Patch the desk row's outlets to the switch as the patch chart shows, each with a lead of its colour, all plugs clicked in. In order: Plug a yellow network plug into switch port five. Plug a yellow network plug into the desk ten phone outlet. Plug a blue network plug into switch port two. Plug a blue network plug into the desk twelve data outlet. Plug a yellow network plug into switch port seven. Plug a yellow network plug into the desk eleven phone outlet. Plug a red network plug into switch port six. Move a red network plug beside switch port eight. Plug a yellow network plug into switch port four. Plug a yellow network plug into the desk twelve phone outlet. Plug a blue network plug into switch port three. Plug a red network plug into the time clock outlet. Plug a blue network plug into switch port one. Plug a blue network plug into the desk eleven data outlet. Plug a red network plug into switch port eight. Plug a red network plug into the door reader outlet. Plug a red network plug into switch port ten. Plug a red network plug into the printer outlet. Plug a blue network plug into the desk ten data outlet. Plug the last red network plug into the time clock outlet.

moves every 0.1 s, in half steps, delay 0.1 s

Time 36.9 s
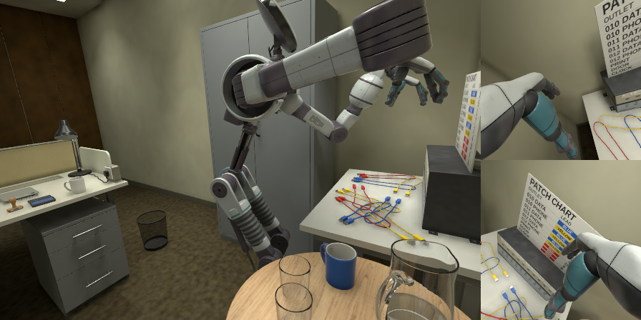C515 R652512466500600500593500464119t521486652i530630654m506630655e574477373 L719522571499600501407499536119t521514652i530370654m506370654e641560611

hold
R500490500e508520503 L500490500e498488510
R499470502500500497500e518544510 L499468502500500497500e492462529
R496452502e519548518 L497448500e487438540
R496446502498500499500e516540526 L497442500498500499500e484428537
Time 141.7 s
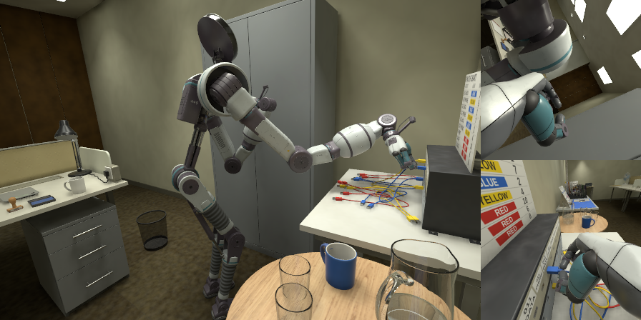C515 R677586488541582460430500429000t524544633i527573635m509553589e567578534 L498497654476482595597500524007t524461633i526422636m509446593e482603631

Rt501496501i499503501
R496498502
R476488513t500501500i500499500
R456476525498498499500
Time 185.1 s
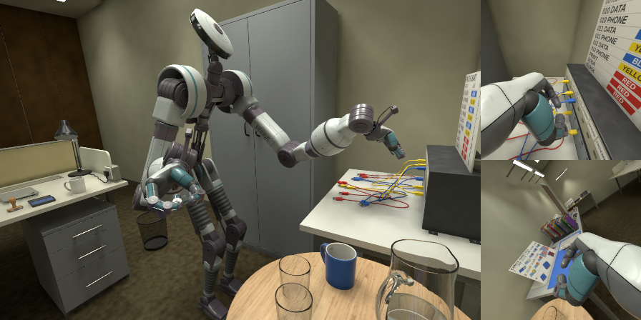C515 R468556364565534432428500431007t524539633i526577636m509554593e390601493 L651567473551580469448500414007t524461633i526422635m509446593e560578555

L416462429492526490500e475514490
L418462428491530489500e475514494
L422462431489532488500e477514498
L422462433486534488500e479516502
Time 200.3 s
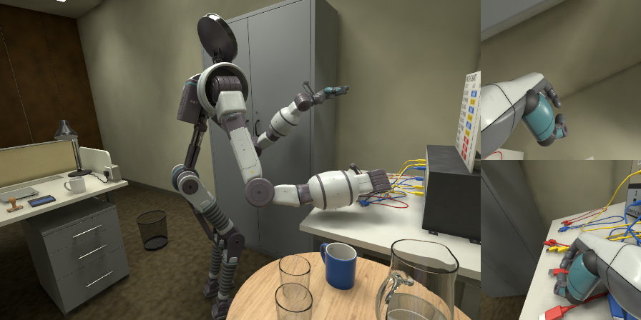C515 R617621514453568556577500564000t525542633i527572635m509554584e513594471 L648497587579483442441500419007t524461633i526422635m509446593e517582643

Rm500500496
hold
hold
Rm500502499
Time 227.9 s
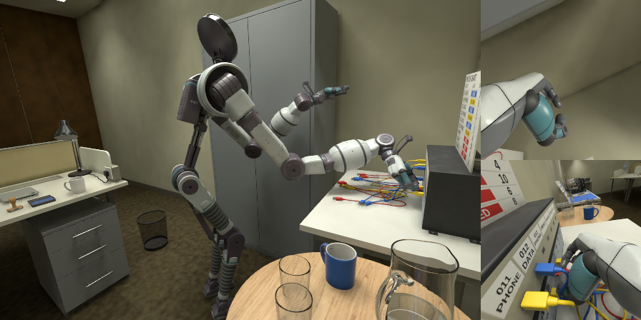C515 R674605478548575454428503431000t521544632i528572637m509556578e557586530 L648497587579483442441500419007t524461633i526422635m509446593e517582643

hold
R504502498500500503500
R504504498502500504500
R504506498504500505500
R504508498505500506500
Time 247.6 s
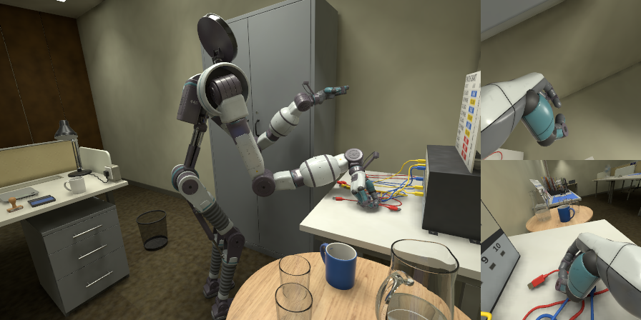C515 R631620473541575449420503440000t524550631i528564634m509555582e522605531 L648497587579483442441500419007t524461633i526422635m509446593e517582643

Rt500488502i498514501m499499511
Rt500489502i498512501
Rt500496501i500504501
Rt500499500
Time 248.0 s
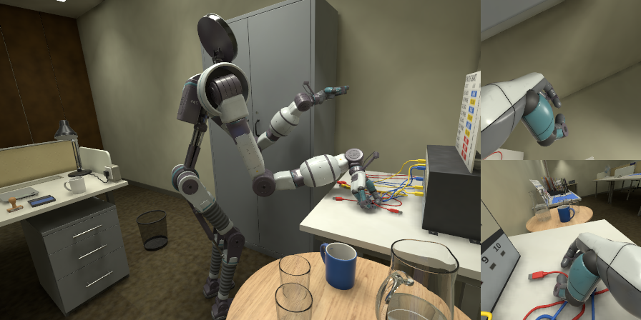C515 R631620473541575449420503440009t524537634i526580635m508554592e522605531 L648497587579483442441500419007t524461633i526422635m509446593e517582643

Rt500501500i500498500
hold
hold
R496480499
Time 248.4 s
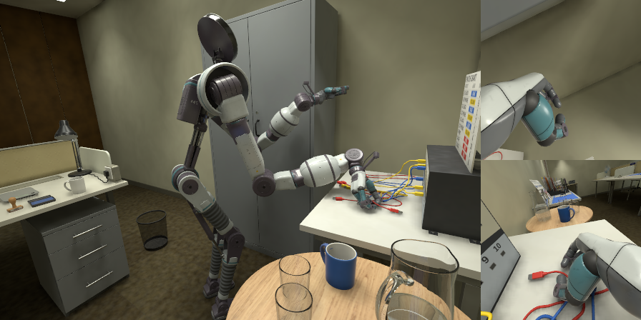C515 R631620473541575449420503440008t524538634i526578635m508554592e522605531 L648497587579483442441500419007t524461633i526422635m509446593e517582643

R493460500
R489448502
R489450502e503500492
R493468500
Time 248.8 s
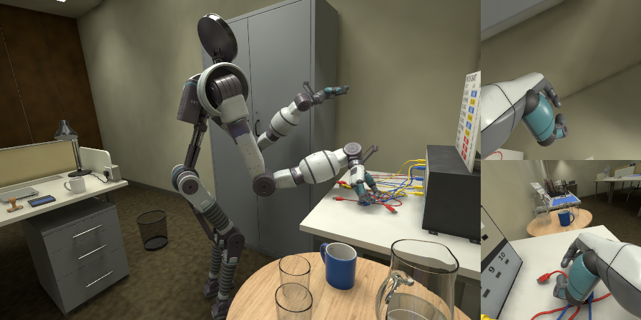C515 R629610473541575449420503440008t524538634i526578635m508554592e523604531 L648497587579483442441500419007t524461633i526422635m509446593e517582643

R498490499
hold
hold
R510482514
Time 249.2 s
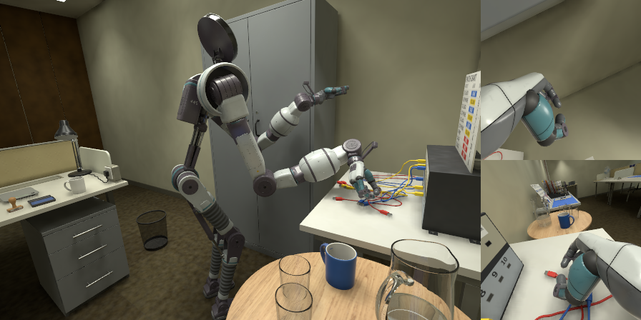C515 R628608473541575449420503440008t524538634i526578635m508554592e523604530 L648497587579483442441500419007t524461633i526422635m509446593e517582643

R519464528
R521462529
R517474521
R509486511
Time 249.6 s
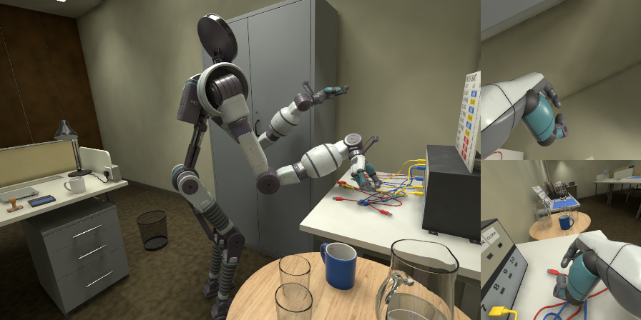C515 R632601478541575449420503440007t524538634i526578635m508554592e528602533 L648497587579483442441500419007t524461633i526422635m509446593e517582643

hold
hold
hold
hold
Rt515506503i500507504m500500507
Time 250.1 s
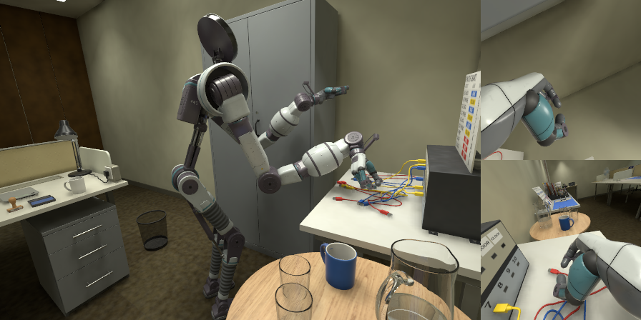C515 R633601479541575449420503440007t524538634i526578635m508554592e529602533 L648497587579483442441500419007t524461633i526422635m509446593e517582643

Rt543526499i496545511m498514539
Rt556548485i501577499m497567561
Rt543563468i507581480m498620533
Rt510564458i511546480m500617490
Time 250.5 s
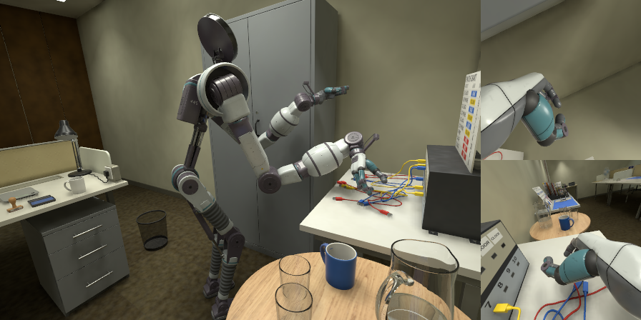C515 R633601479541575449420503440034t584583622i527654637m505621657e529602533 L648497587579483442441500419007t524461633i526422635m509446593e517582643

Rt489545468i510517488
Rt488521485i506508493m501513490
Rt493503500i499493507m500491507
Rt497483511i490456529m499448524
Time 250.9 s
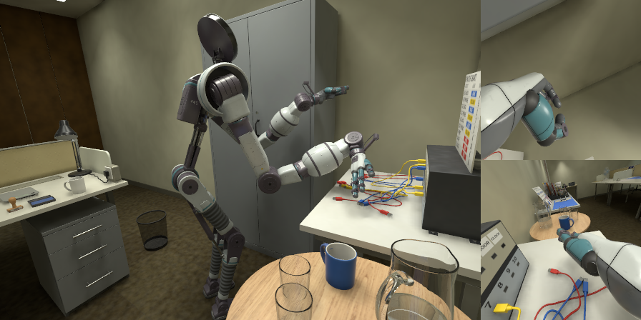C515 R633601479541575449420503440030t576626593i536673625m506681635e529602533 L648497587579483442441500419007t524461633i526422635m509446593e517582643

Rt488465517i489414534m500394503
Rt474451510i494407518m502389458
Rt460447496i500433501m503431440
Rt470462495i501468495m502479458
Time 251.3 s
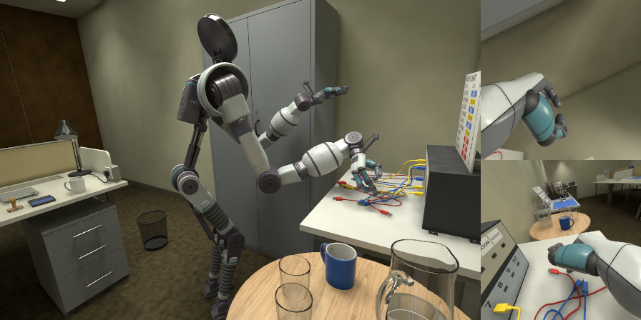C515 R633601479541575449420503440000t549576607i525572657m507558608e529602533 L648497587579483442441500419007t524461633i526422635m509446593e517582643

Rt484482494
Rt493497495i501494498m501499496
R502498501t498498498i501496499
R519490504502496501500t498498498m500500499
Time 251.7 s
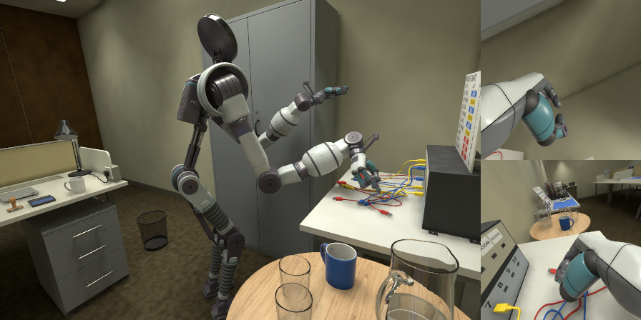C515 R633601479541575449420503440000t533556603i526562654m509554593e529602533 L648497586579483442441500419007t524461633i526422635m509446593e517582643

R540482506502492501500i500498499
R558478508502484504500t498500498e542482488
R572478512504476508500t499501498i500498499e546480483
R580480512506470509500t499501498i500500501e545478485
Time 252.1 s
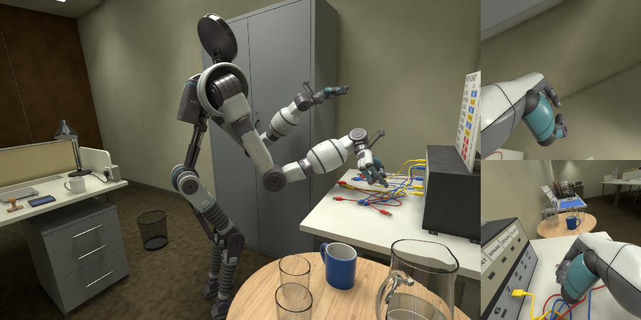C515 R645596481544578455427501432000t531554601i526559653m508554593e538598531 L648497587579483442441500419007t524461633i526422635m509446593e517582643

R579488513504470508500e541478487
R570496512504474505500
R562502512504480505500
R549506510503488502500
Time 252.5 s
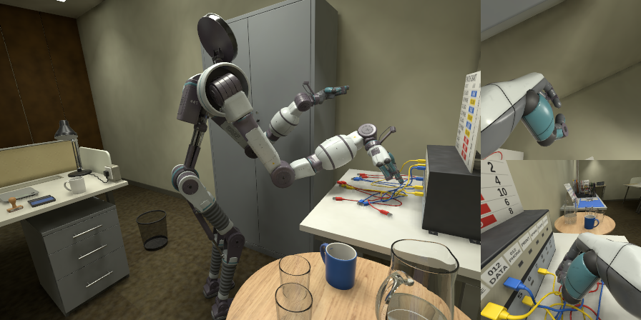C515 R661595484546582466441500419000t530555600i526560654m508554593e547593530 L648497586579483442441500419007t524461633i526422635m509446593e517582643

R537510506
R535528495
R535548488
R525564488
